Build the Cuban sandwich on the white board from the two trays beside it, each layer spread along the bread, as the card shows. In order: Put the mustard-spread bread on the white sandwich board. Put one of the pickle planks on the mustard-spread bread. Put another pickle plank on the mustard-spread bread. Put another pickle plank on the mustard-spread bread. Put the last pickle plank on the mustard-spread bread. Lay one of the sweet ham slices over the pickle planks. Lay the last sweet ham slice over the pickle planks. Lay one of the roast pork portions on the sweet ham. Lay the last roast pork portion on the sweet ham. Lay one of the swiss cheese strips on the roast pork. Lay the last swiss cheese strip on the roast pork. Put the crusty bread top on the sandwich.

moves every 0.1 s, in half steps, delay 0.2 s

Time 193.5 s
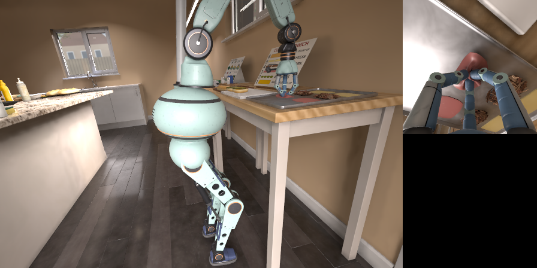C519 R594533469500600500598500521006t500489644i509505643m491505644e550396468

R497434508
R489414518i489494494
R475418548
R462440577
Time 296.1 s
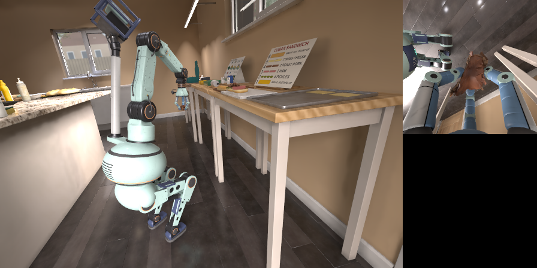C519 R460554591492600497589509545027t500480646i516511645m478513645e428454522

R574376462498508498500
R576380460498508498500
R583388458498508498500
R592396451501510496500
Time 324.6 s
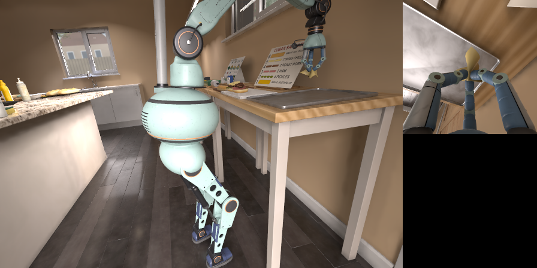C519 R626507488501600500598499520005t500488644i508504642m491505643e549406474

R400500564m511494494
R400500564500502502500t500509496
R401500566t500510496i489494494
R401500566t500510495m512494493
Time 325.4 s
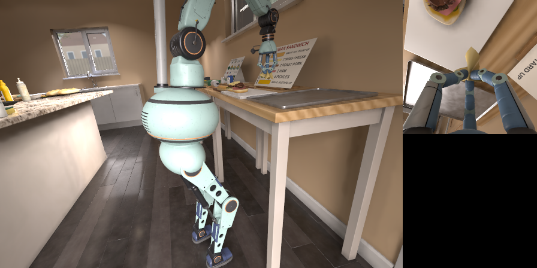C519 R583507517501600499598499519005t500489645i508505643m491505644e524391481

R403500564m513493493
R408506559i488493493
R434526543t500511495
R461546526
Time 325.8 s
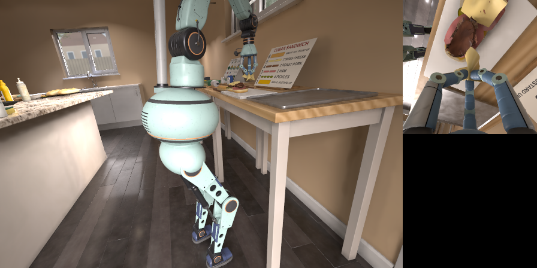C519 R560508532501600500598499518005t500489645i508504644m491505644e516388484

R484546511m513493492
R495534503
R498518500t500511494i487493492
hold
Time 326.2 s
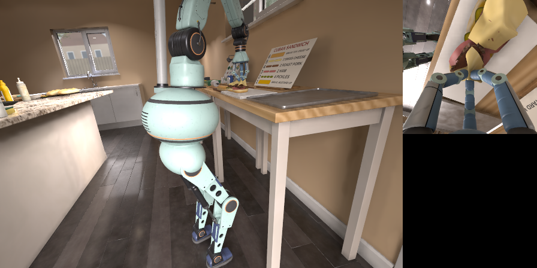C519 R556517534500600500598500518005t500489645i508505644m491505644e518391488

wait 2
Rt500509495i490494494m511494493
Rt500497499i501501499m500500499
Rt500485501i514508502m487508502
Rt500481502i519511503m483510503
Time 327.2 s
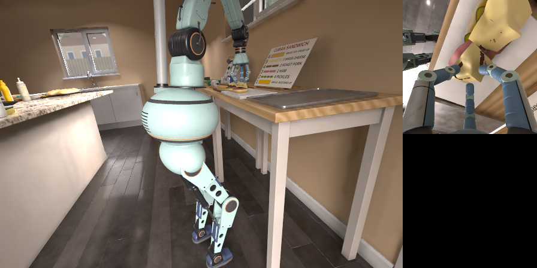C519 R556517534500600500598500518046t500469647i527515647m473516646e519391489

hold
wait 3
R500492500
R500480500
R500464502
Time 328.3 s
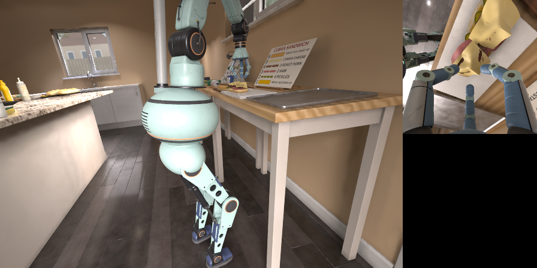C519 R556507534500600500598500518047t500469646i527516646m473516647e514388484

R502492500
R500500500
hold
hold
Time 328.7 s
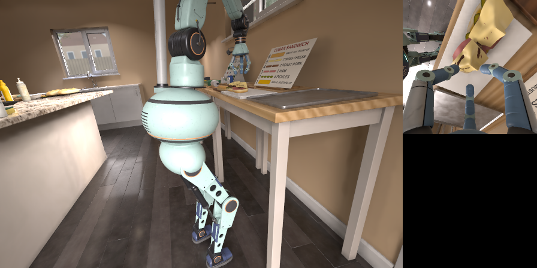C519 R556504534500600500598500518047t500469646i527516646m473516647e513387483

hold
R500504524t500488500i511506500m489506500
R499508551t500476500i521512500m479512500
R500512581500498500500t500474500i523513500m477513500
R498516603
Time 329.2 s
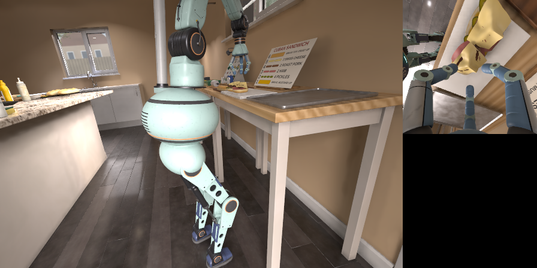C519 R556505539500600500598500518069t500457647i536521647m463521647e515389486

R497518619500496500500
R498520626
R497520632502496500500
R498520630
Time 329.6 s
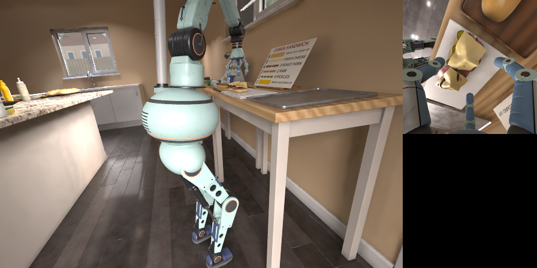C519 R556509567500600499598500521104t500440646i552530647m448530647e520398503

R498520630502498500500
R500520630502496498500
R499518622502496498500
R499518611
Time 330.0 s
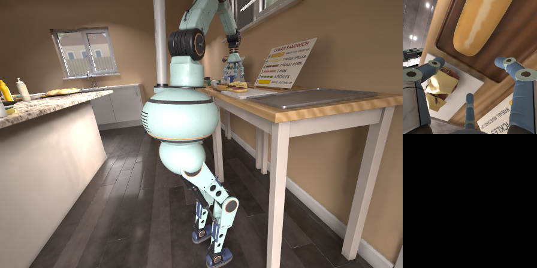C519 R556513592500600499597500523104t500440646i552530647m448530647e523414522

R501514589502498500500
R499510563
R501504531
hold
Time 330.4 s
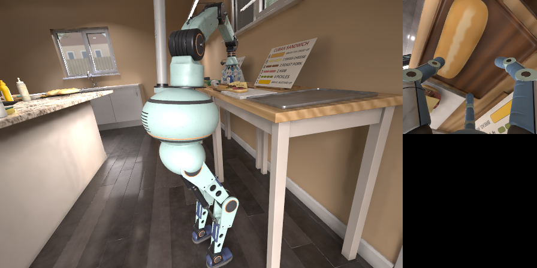C519 R555516613500600499597501524104t500440646i552530647m448530647e523433535

hold
hold
Rt500493500i492495500m508495500
Rt500496501i487493500m513492500
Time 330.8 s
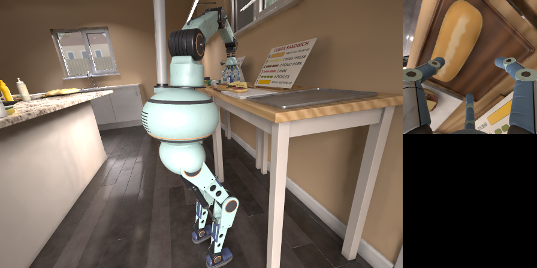C519 R555516613500600500597500524104t500440647i552530647m448530647e523434535

R500500500t500492500i491495502m510495502
Rt500492499i493496502m508496502
Rt500492499i493496502m508496502
Rt500493500i491495501m509494501
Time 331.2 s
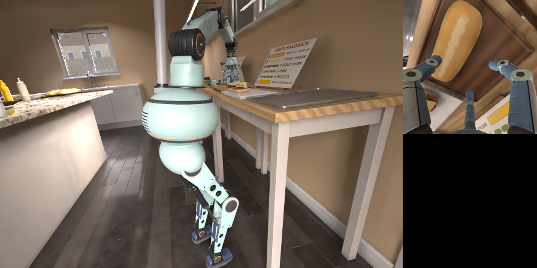C519 R555516613500600500597500524093t500429646i540523648m461523649e523434535

Rt500494500i491495500m510494500
Rt500494499i490494499m510494499
Rt500493498i490494499m510494499
Rt500493498i491495499m510494498
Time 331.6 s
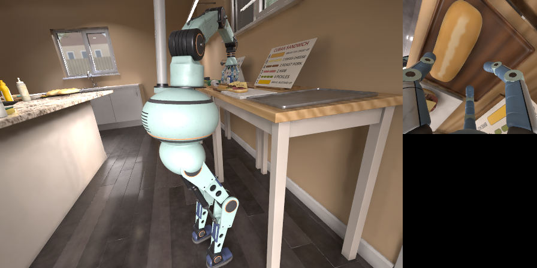C519 R555516613500600500597500524082t500422646i531518649m471517649e523434535

Rt500494499i491495499m509495499
Rt500495499i491495499m508495499
R500504500t500495498i493496499
R496518499t500494497m503498499
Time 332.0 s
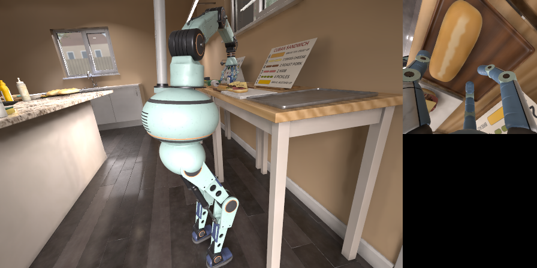C519 R555516613500600500597500524071t500414644i519511648m482510648e523434535

R490534498500500502500t500494497
R488546498499500504500t500496499
R488550498t500497499
R492548497500500502500t500496499
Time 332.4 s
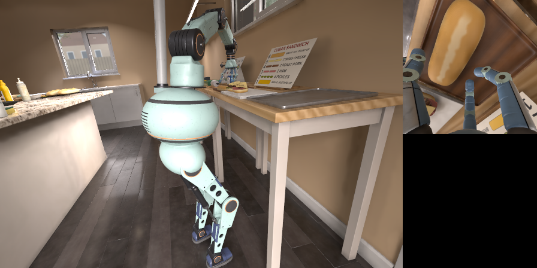C519 R554524613498600499597502524070t500406641i515509647m485508647e523436536

R498540500t500494497
R500532500
R500526500t500499499
R500514500
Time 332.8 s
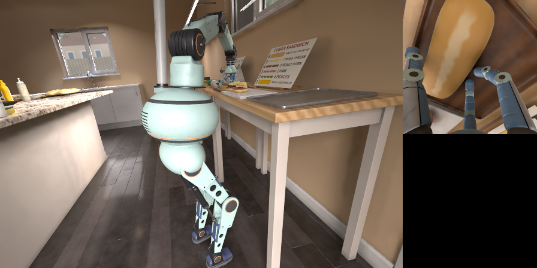C519 R553531613498600499597503524074t500401638i515509647m485508647e524440538

hold
Rt500499499m501502501
Ri500501501
Rt500512507i500502501m501504502
Rt500513506
Rt500515507i499503502m501505502
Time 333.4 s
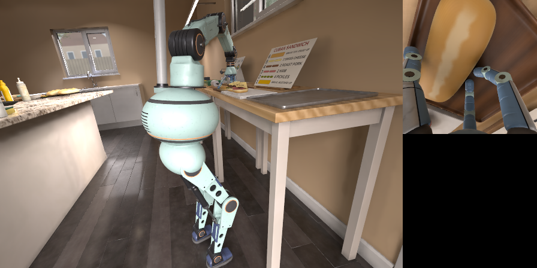C519 R553532613498600500597502524073t500401638i515508646m485508646e524440538

Rt500512505m500505502
Rt500514504i499502501
Ri500500501m498503501
Rt500510502i501499500m496501501
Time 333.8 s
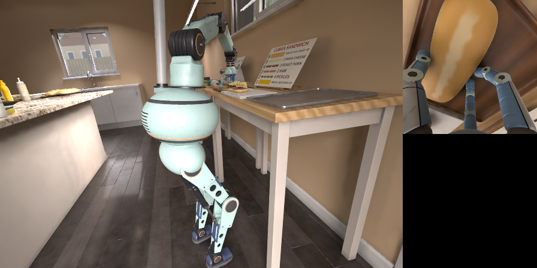C519 R553531613498600500597502524060t500420647i514510647m486510647e524440538

Rt500511501i503499499m495499500
hold
Rt500511501i501499500m499498500
Rt500512501i502499502m498497502
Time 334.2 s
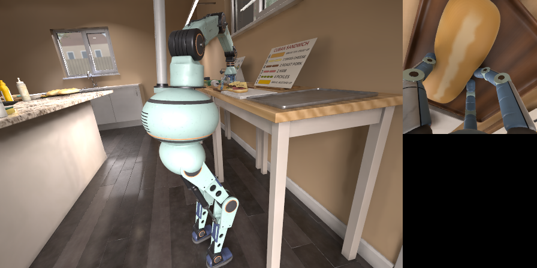C519 R553532613498600500597502524054t500429648i514509646m486510646e524440538

Rt500512500i502498502m497495502
Rt500511499i503498502m496493502
Rt500511499i504498502m494493502
Rt500510499m493493502
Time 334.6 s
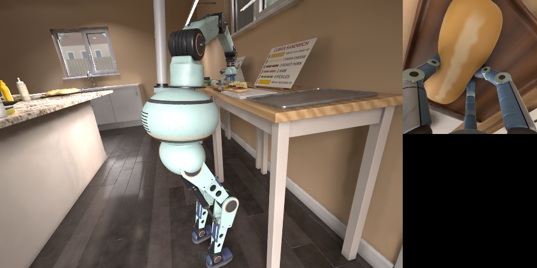C519 R553532613498600500597502524046t500440648i514508646m487509646e524440538

Ri505500502m491495502
hold
hold
hold
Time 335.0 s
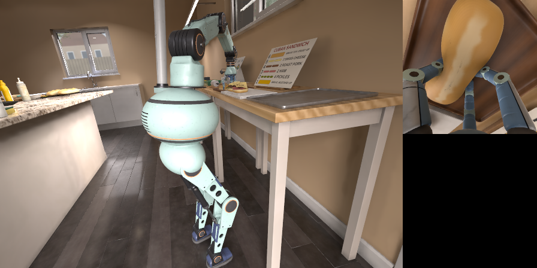C519 R553532613498600500597502524041t500446647i514507647m486506647e524440538

hold
hold
hold
hold
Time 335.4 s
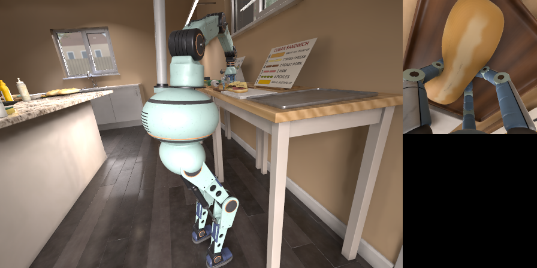C519 R553532613498600500597502524042t500447647i514508647m484504647e524440538

hold
hold
R498496500500500498500
R498480500501500496500
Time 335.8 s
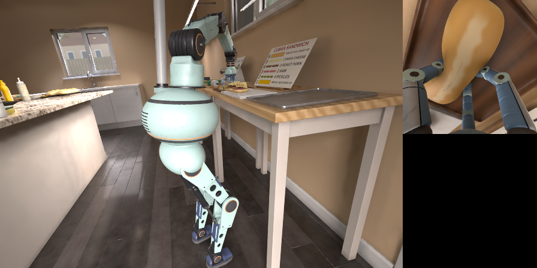C519 R553532613498600500597502524042t500447647i514508647m483503647e524440538

R498452500i499501499m505508499
R500430498m505506499
R501420494t500502500m504503499
R502418486
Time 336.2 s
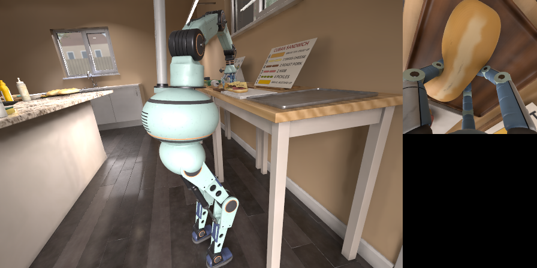C519 R553522612500600500597500524043t500447647i515510647m485510647e522434536

R504424464m500498499
R507438438
R509462414500502500500
R511486402500504500500
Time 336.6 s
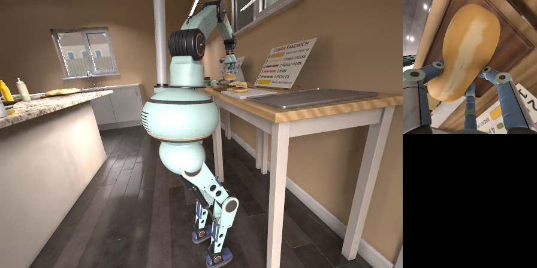C519 R554507605500600500597500524043t500447647i515510647m485510647e522421528

R512498398498504502500
R512500398498504502500
R511498400
R512498398498502500500
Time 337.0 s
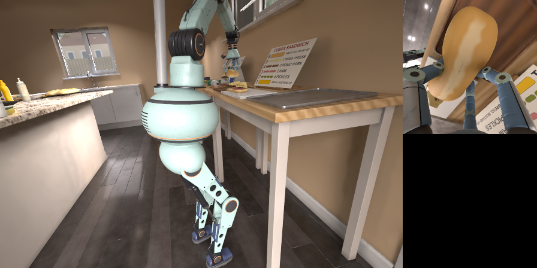C519 R556505586500600500598500522043t500447647i515510647m485510647e521406513

R512498397498504500500
R511500400
R511508402498504502500
R509518414
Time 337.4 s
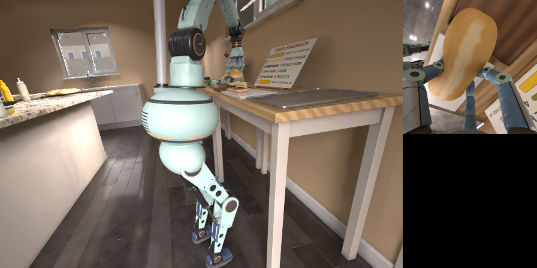C519 R559505560500600500598500520043t500447647i515510647m485510647e519396499

R506536442
R503552470500500502500
R502550488
R501534496
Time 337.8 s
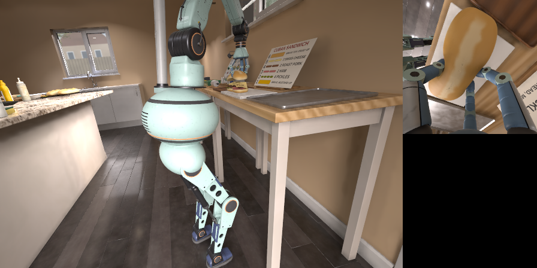C519 R560513547499600500598501518043t500447647i515510647m485510647e521394494

R500518498
hold
hold
hold
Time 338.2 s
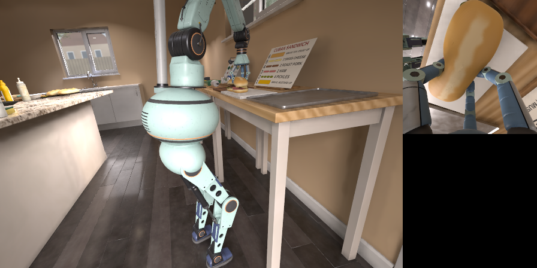C519 R560517546499600500598501518043t500447647i515510647m485510647e523396496

R500500502500500502500
hold
R500500500t500491500i506502499m494503499
Rt500494501i512505503m488506503
Rt500495501i514506504m486507504
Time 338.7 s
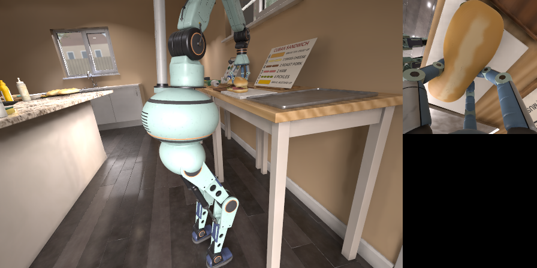C519 R560517547498600500598502518046t500445647i516511646m484510646e523396497

Rt500496501i514507503m486507503
Rt500495501i514507502m486507502
Rt500495501i514507502m486507502
Rt500495501i514508501m486508501
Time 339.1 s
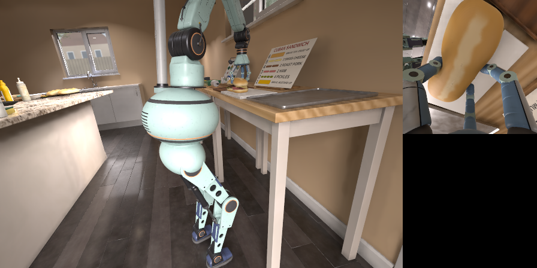C519 R560517546498600500598502518072t500437648i530518650m470518650e523396496

Rt500494500i514508500m486508500
Rt500493499i514508499m486508499
Rt500493499i514508498m486508498
Rt500493499i514508497m486508497
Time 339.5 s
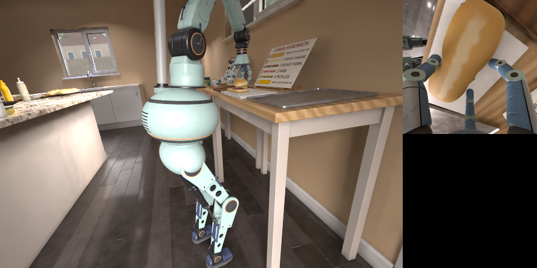C519 R560517546498600500598502518104t500430649i547527651m453527651e523396496

Rt500494499i512507497m488507497
Rt500494499i509505498m491505498
Rt500494498i507504498m494504498
Rt500494498i505503499m495503499
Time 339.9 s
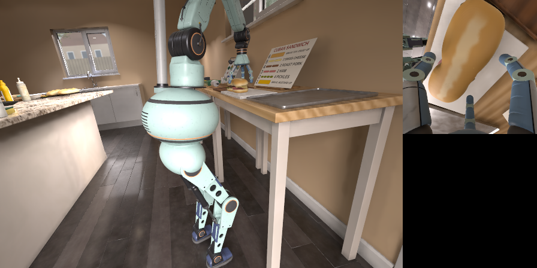C519 R560517546498600500598502518137t500420647i564537648m435537648e523396496

R500498500t500495498i505503499m495503499
R500494500t500498499
R500486500
R500474500
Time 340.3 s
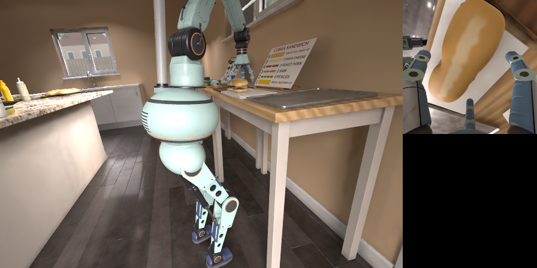C519 R560517546498600500598502518142t500414645i571541647m429541647e523396496

R500462500500500498500
R500452500
R500444500500500498500
R498442500
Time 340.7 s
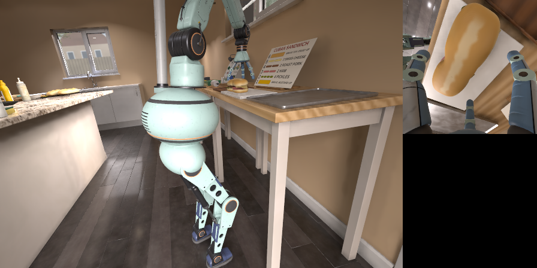C519 R560510546499600500598501518142t500414645i571541647m429541647e519393493

R485438493
R464432484
R450428475
R446428470
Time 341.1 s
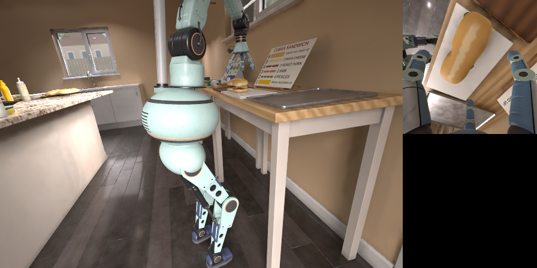C519 R558497545500600500598500518142t500414645i571541647m429541647e513388485

R450436473
R461450479498500500500
R476470488
R490488496
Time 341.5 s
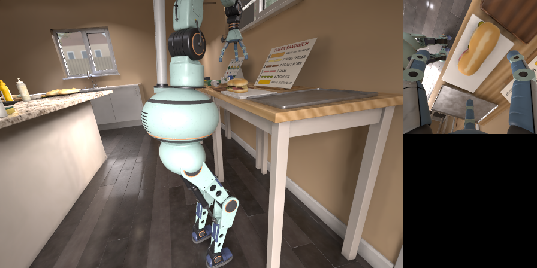C519 R546481539500600500598500518142t500414645i571541647m429541647e503383473

hold
hold
R500500500
hold
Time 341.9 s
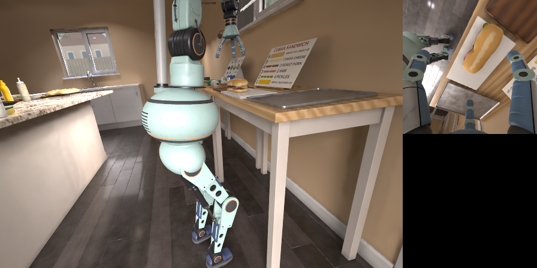C519 R544480538500600500598500518142t500414645i571541647m429541647e502382472

hold
hold
hold
hold
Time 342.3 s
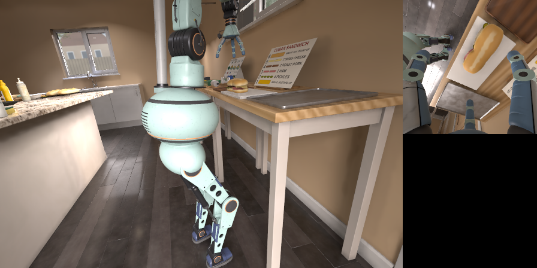C519 R544480538500600500598500518142t500414645i571541647m429541647e502382472

hold
hold
hold
hold
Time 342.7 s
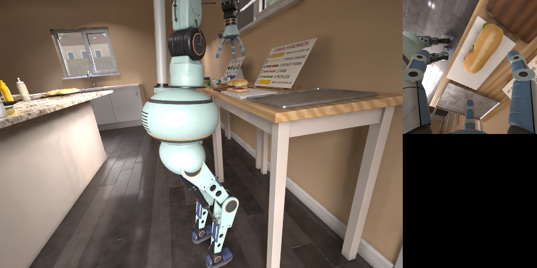C519 R544480538500600500598500518142t500414645i571541647m429541647e502382472

done
